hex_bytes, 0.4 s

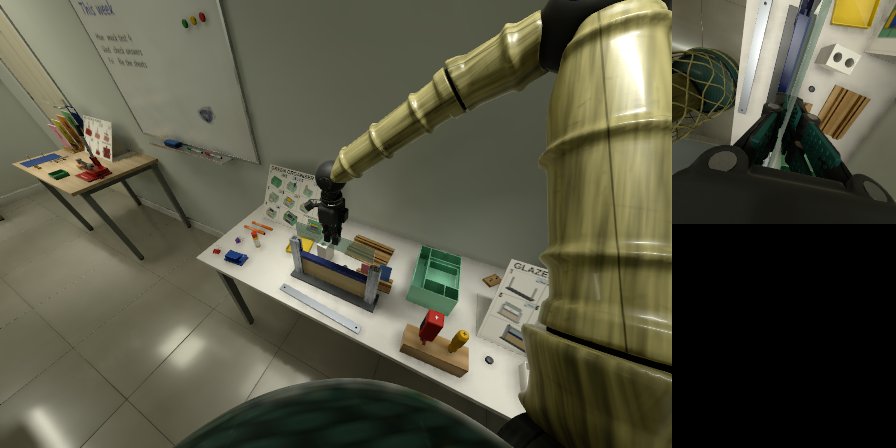R -12 535 534, 0 100 0, 46 0 89, 6. Base. Camera 826, 0 66 75, 100 0 0

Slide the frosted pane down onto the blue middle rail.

8037F481A800800800FFF800800800
